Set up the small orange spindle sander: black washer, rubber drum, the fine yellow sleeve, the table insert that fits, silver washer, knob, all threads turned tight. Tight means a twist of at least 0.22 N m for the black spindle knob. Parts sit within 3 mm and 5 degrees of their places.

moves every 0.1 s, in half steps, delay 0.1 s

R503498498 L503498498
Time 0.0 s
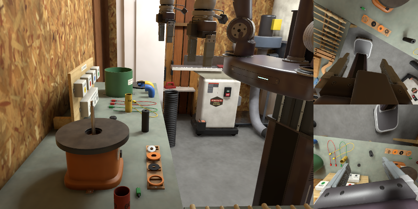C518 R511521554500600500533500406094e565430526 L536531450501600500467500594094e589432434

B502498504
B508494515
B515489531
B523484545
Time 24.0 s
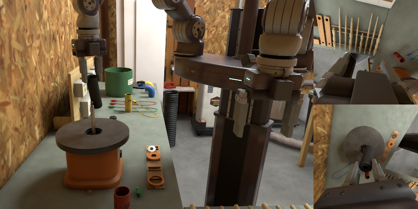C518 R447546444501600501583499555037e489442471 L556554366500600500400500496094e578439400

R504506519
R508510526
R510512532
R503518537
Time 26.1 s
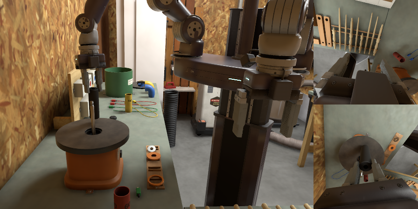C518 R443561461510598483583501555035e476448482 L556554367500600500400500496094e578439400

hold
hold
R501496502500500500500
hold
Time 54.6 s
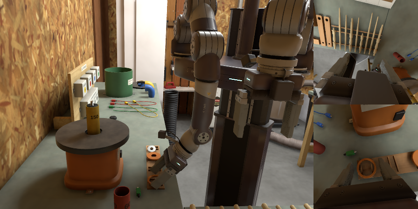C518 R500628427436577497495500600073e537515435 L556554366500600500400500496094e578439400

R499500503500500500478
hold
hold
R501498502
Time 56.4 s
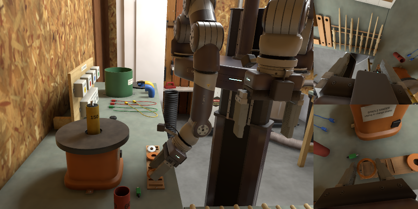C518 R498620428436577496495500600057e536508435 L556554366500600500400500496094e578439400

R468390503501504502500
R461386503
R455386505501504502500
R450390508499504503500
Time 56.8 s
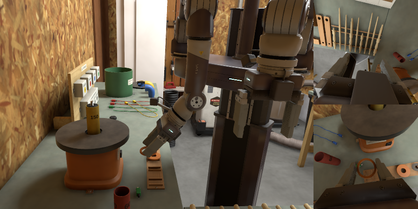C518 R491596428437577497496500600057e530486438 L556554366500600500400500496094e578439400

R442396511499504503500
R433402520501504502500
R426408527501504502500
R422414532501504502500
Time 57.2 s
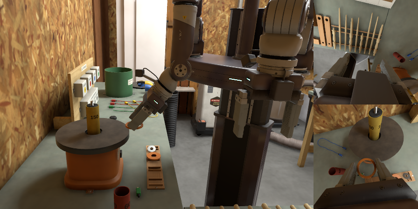C518 R478575431436577498498501600057e521466447 L556554366500600500400500496094e578439400

R419422537501504502500
R413436536501504502500
R406452533501504502500
R407472528
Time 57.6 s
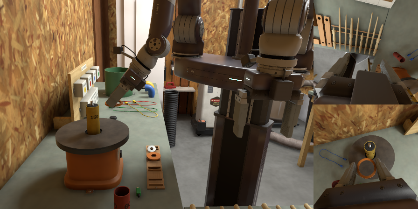C518 R461560438437577500501500600057e512452460 L556554366500600500400500496094e578439400

R415486525499502503500
R437494517499502503500
R462498512
R483498507
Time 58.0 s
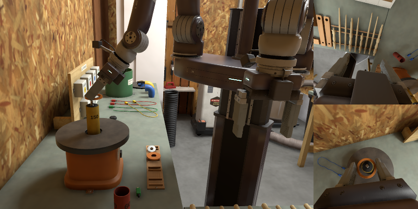C518 R444558443436577501502500600057e503451465 L556554366500600500400500496094e578439400

hold
hold
hold
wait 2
R503514501
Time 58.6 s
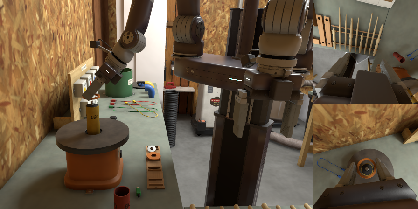C518 R443557443436577501502500600057e502452466 L556554366500600500400500496094e578439400

R503528501
R503528501
R503522501
R501516502
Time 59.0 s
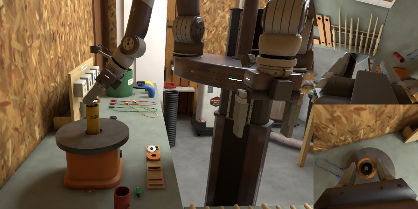C518 R443563443436576501502500600057e500456463 L556554366500600500400500496094e578439400

R501514502
R502514503
R502518503
R501528502
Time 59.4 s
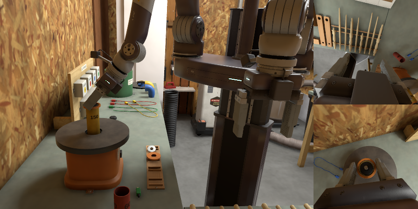C518 R443566443436577501502500600057e499458462 L556554366500600500400500496094e578439400

R501542502
R501548502
R501548502
R501548502
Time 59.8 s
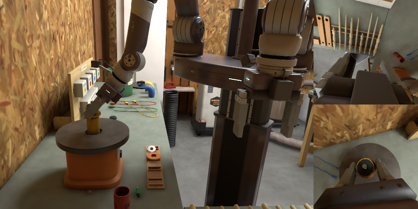C518 R443574443436577502502500600057e497465460 L556554366500600500400500496094e578439400

R501546502
R504538502
R503528501
R501520502
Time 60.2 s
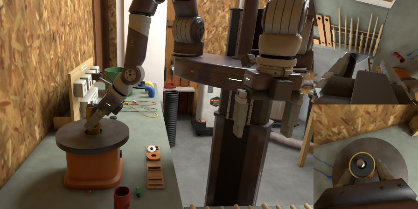C518 R443585443436576502502500600057e495474457 L556554366500600500400500496094e578439400

R501512502500500500510
R501504502500500500508
hold
hold
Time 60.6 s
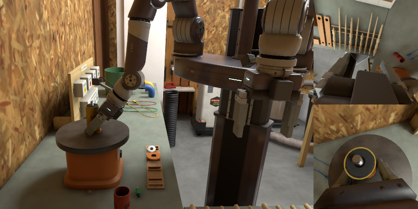C518 R443588443436576502502500600066e494477456 L556554366500600500400500496094e578439400

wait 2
R501494502
R501488502500500500484
R501490502
R501494502
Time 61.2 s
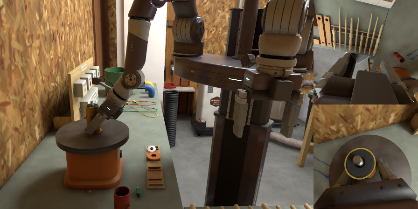C518 R443587443436577502502500600065e494476456 L556554366500600500400500496094e578439400

hold
hold
R501506502
R501512502
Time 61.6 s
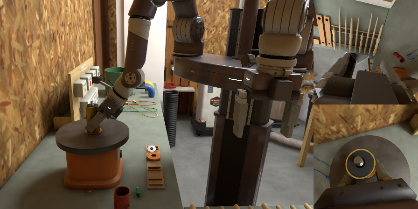C518 R443586443436577502502500600049e494476457 L556554366500600500400500496094e578439400

R501516502
R501516502
R501522502
R501526502
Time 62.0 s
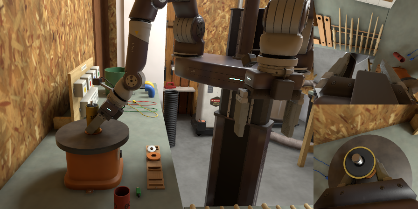C518 R443588443434575501502500600049e494478456 L557553367500600500400500496094e578439399

R501528502
R501528502499500496500
hold
hold
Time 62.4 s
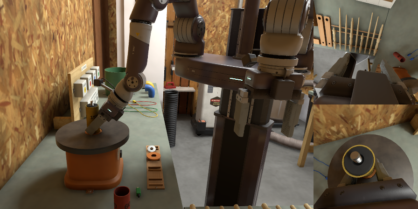C518 R443588443434575501502501600049e494479456 L557553367500600500400500496094e578439399

hold
R509518503
R521504502
R544478501
R563448503499502496500
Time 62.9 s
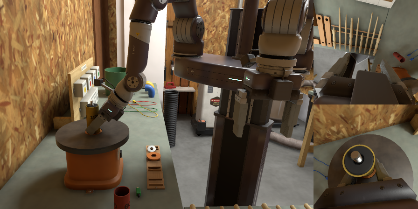C518 R444588443434575501502500600049e495478456 L556554367500600500400500496094e578439400

R564418504499512498500
R557410509501526497521
R542414515501542497500
R528424519501558497500
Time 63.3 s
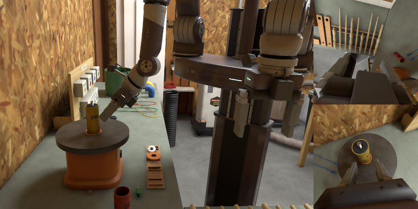C518 R457574443436576507511501599063e505464456 L557553366500600500400500496094e578439400

R526444531501570497500
R532462543499578496500
R539490553499578496500
R546516558501578497500
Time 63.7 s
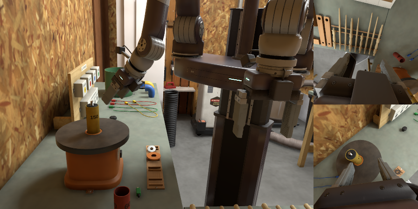C518 R463561449448578534556501583070e508454455 L556554366500600500400500496094e578439400

R547536560499580498500
R546548556499580498500
R548554555499580498500
R547554553497578499500
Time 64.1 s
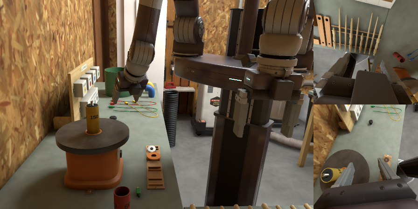C518 R473568461476579556592501538070e502459451 L556554366500600500400500496094e578439400

R547552550497576499500
R548552547497576499500
R546556546496578501500
R543556541496576501500
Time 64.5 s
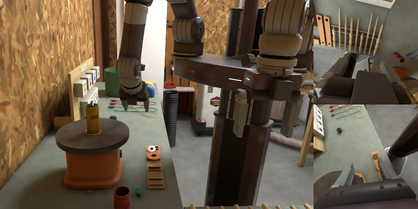C518 R483580471511580559598501480070e491468453 L556554366500600500400500496094e578439400

R542558539496576501500
R538558534497576502500
R538562530497576502500
R534566525498576504500
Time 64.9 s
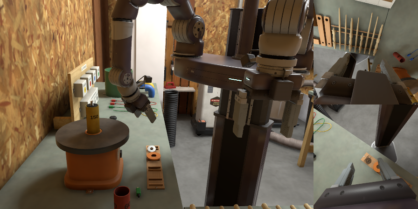C518 R492593479540582541571500430070e478478462 L556554366500600500400500496094e578439400

R530568523498576504500
R525566519498574504500
R523560518498568504500
R520552515499558503500
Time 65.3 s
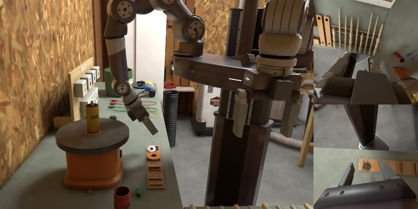C518 R499610484555583509515500401070e467494481 L556554366500600500400500496094e578439400

R512538511499540503500
R507522507499524503500
R507510503501512502500
hold
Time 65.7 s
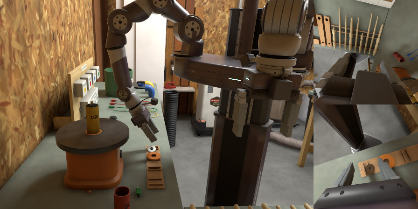C518 R502617487555584493488500401070e465500489 L556554367500600500400500496094e578439400

hold
hold
hold
hold
hold
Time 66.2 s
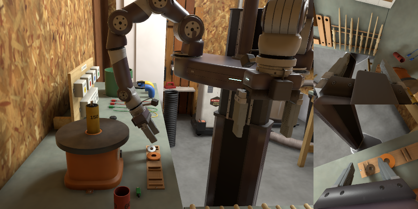C518 R502617486554584493487501401070e465500489 L556554366500600500400500496094e578439400

R502498499
hold
R503498501
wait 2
R505502489498500501460
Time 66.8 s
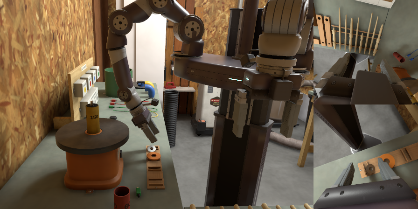C518 R502617486554584493487501401070e465500489 L556554366500600500400500496094e578439400

R508506480498500501460
R509510482500500500460
R506514488500500500484
R504520495
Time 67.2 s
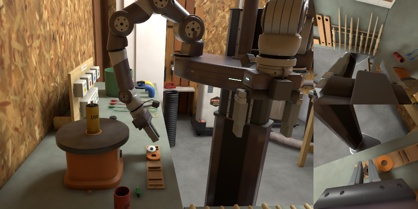C518 R503619483554584493487500401018e466502486 L556554366500600500400500496094e578439400

R503526501
R499526503
R501524502
R503520501
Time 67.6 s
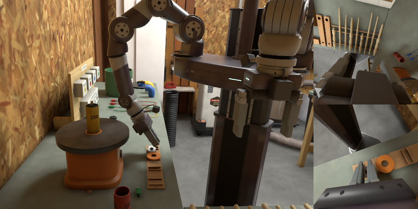C518 R503624483554584493487500401013e467507485 L556554366500600500400500496094e578439400

R500514500
R500510500
R501506502
R503504501
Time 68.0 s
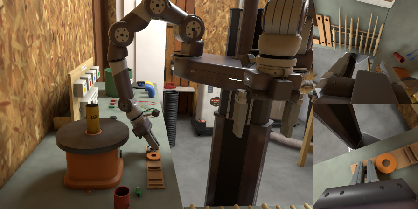C518 R503628482554584493487500401014e467510485 L556554366500600500400500496094e578439400

R502504503
R502504510
R501504519
R500504524
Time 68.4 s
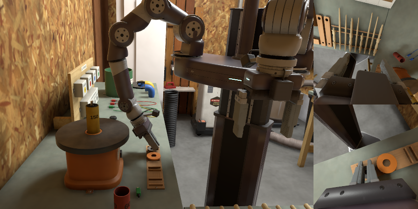C518 R503628483554584493487500401013e466511486 L556554366500600500400500496094e578439400

R500504524
R500504517
R501504509
R501496504
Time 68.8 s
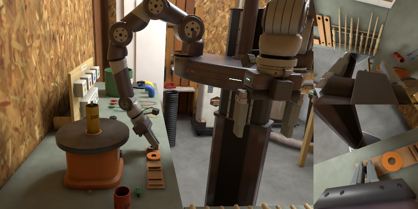C518 R503628487554584493487500401013e465511491 L556554366500600500400500496094e578439400

R499490503501500502540
R490490502
R481496501
R486506500
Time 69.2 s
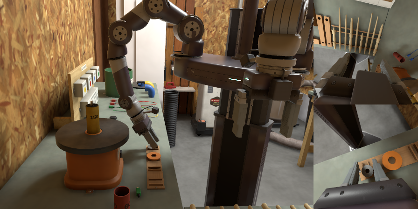C518 R501626488554584493487500401054e465509491 L556554366500600500400500496094e578439400

R496514501
R501514502500500500500
R503508501
hold
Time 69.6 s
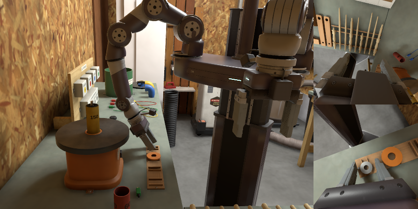C518 R500629488554584493487500401053e464511491 L556554366500600500400500496094e578439400

R501500502
R501500502500500500476
hold
R503498501
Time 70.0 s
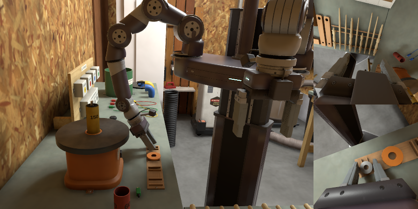C518 R499629488554584493487500401034e464512491 L556554366500600500400500496094e578439400

hold
hold
R503498501500500500495
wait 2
R500486500
R499468498500502500500
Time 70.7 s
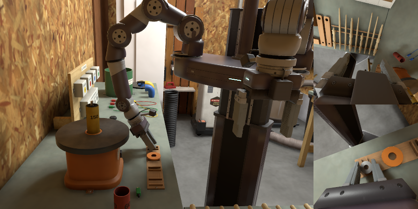C518 R500629488554584493487500401034e464512491 L556554366500600500400500496094e578439400

R494444495500508500500
R490422490500516500500
R483400483500524500500
R476388475499532498500
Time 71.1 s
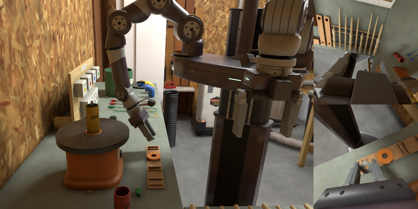C518 R497616486552584489479500402034e465500492 L556554366500600500400500496094e578439400

R467384470499538498500
R460388464499540498500
R450396457499540498500
R440404449498540497500
